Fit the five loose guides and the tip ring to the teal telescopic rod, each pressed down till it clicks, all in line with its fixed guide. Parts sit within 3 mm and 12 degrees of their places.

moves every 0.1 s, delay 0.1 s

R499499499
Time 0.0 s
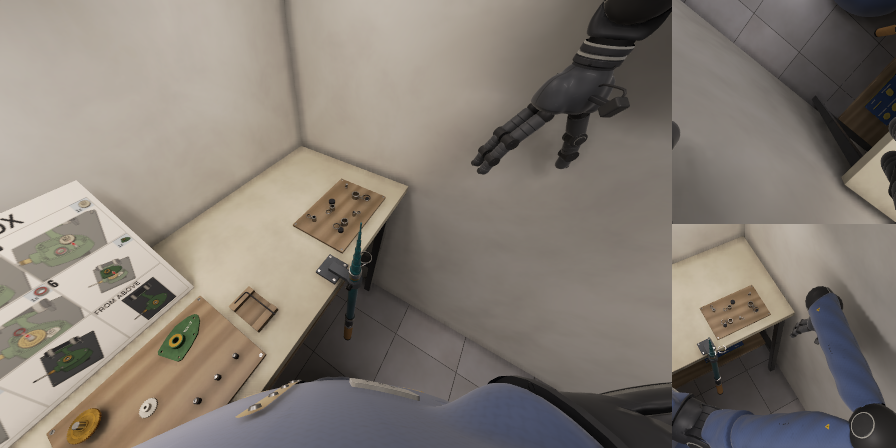C549 R607572355500600500400500498152t500408677i515590678m485590678e657455260

R499496499
R499489499e502493500
R498480499e502484500
R498474499e501479500
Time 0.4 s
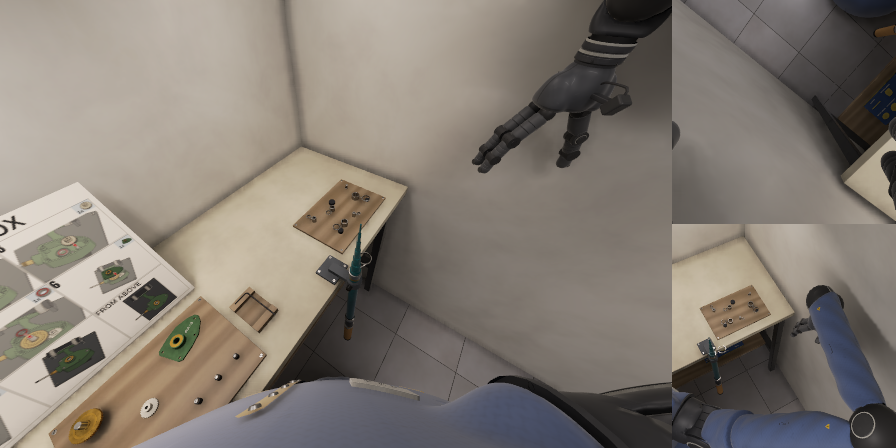C549 R607572355500600500400500498152t500408677i515590678m485590678e657456260

R499474498e501480499
R499475499e502481499
R499478499e502481501
R499480499e503482502
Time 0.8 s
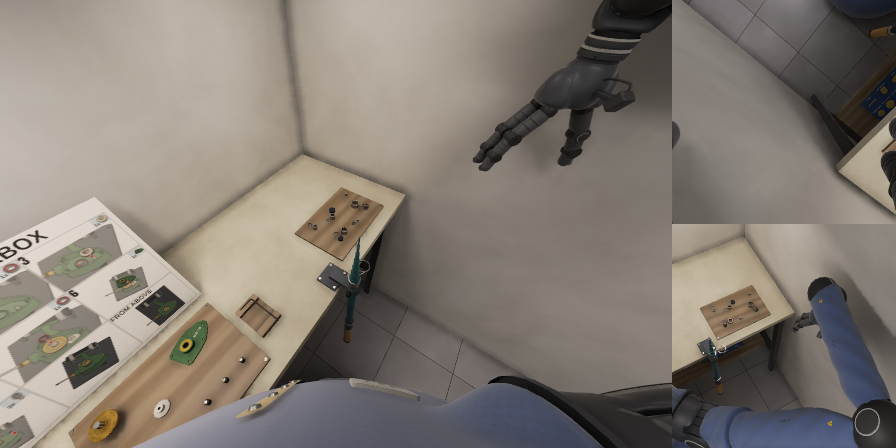C549 R607570355500600500400500497152t500408677i515590678m485590678e657455260

R499484499e504483503
R499491499e504491503
hold
hold
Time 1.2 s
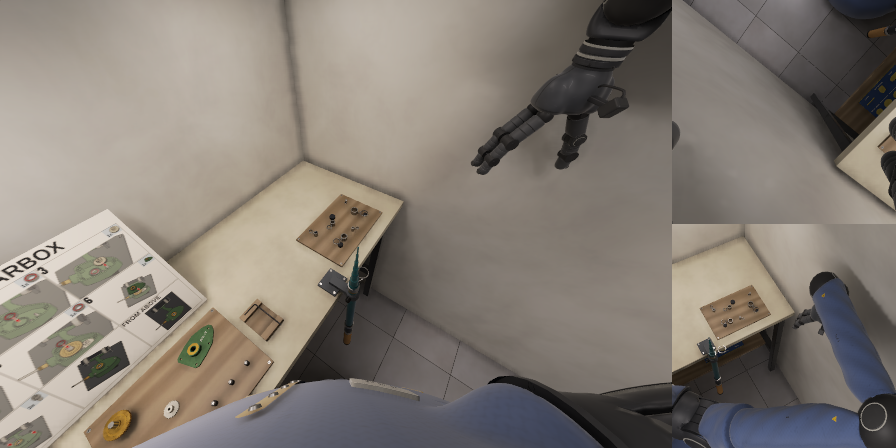C549 R607573355500600500400500498152t500408677i515590678m485590678e657455261

hold
hold
B499500501
B495503507
B488507518
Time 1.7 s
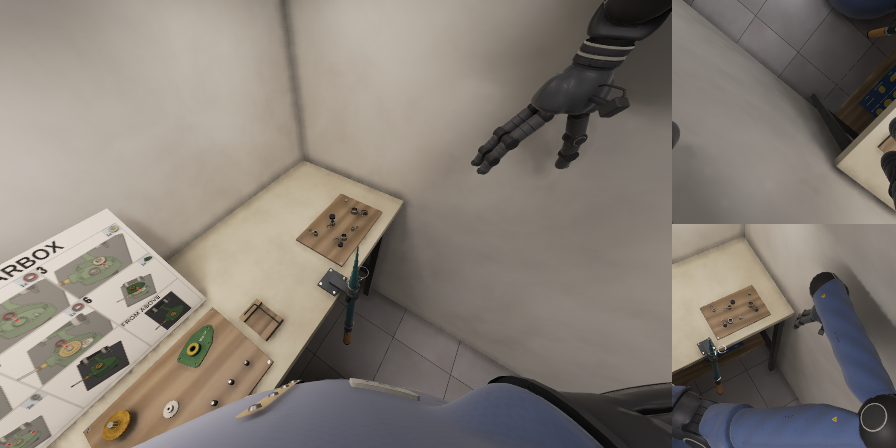C549 R607572355500600500400500498152t500408677i515590678m485590678e657455260

B478512532
B469516545
B461520556
B455523564
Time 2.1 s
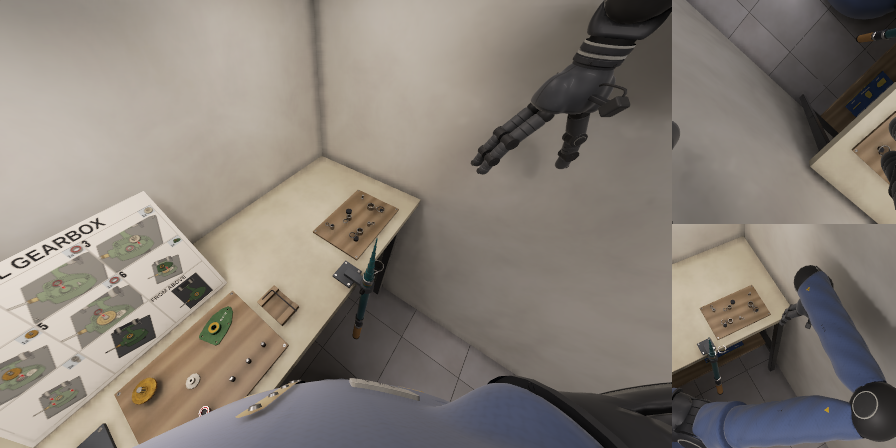C549 R606572354500600500400500497152t500408677i515590678m485590678e656455259

B451525571
B448525575
B446526577
B448525574
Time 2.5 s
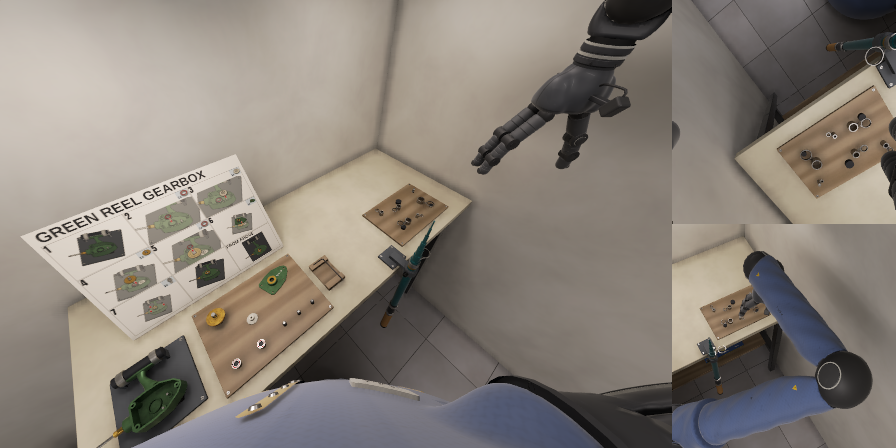C549 R607572355500600500400500497152t500408677i515590678m485590678e657455260

B450525571
B456522564
B462519554
B469516544
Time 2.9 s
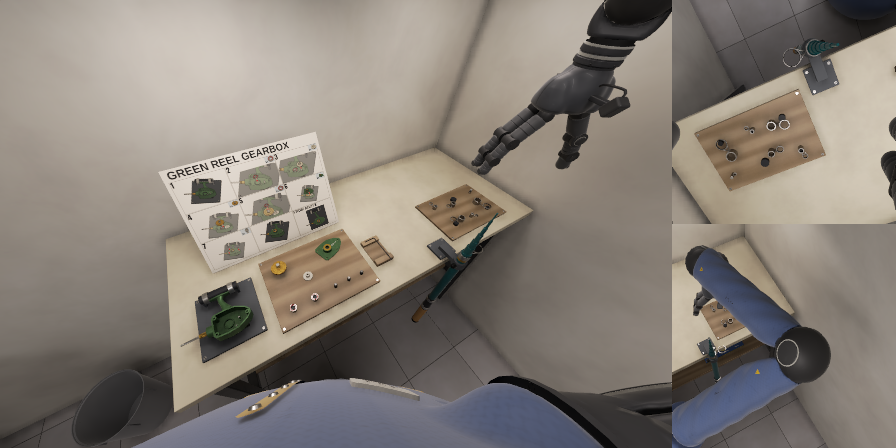C549 R607572355500600500400500497152t500408677i515590678m485590678e658455261

B478512532
B488507518
hold
hold
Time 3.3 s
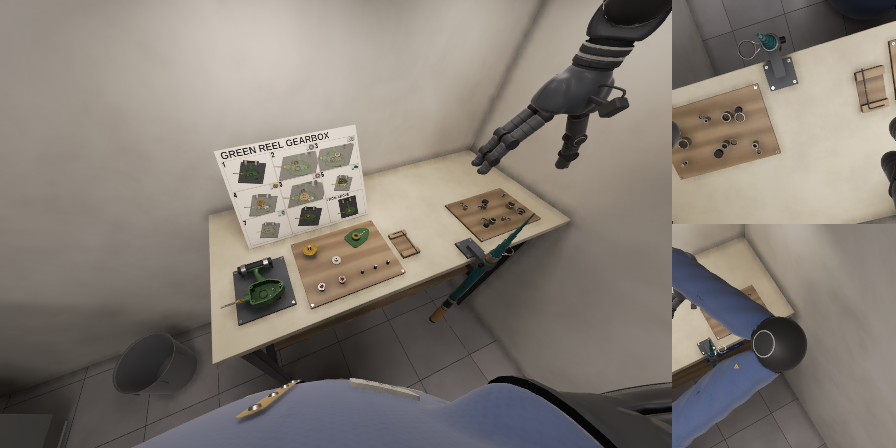C549 R607572355500600500400500497152t500408677i515590678m485590678e657455262

hold
hold
hold
R507501503502496501500t500507500i500493500m500493500
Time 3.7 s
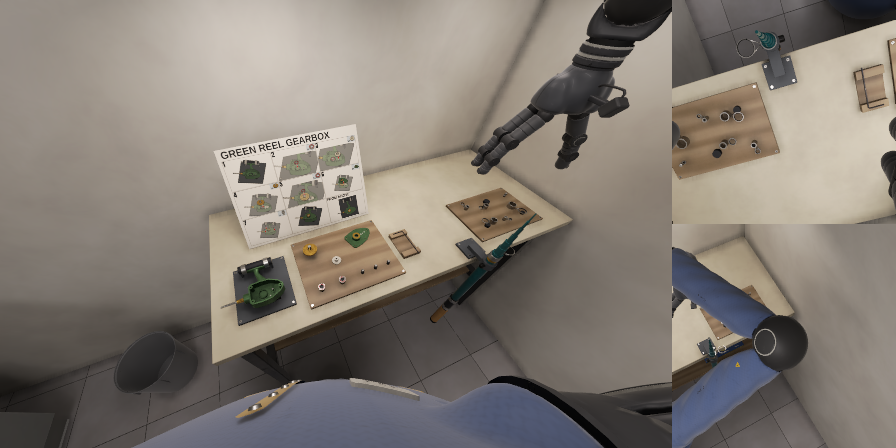C549 R607573355500600500400500498152t500408677i515590678m485590678e657455260

R519507510505492502500t500512500i500488500m500488500
R533513517507489503500t500511500i500489500m500489500
R543517522508488503500t500509499i500490499m500490499
R548521525508487503500t500507500i500489500m500489500
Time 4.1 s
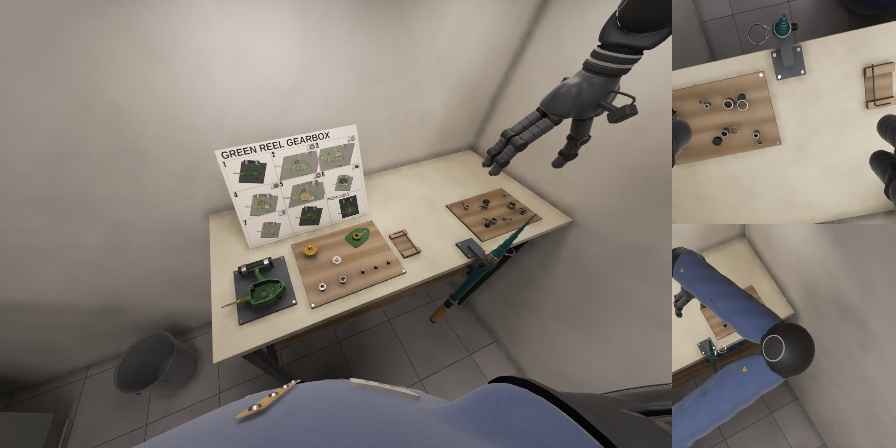C549 R613575358498600504401498490141t500417677i515581679m485581679e664460258

R549523526508487503500t500506500i500489500m500489500
R549524526507488503500t500506500i500488500m500488500
R548526525507488504500t500507500i500489500m500489500
R547529525507488504500t500507500i500489500m500489500
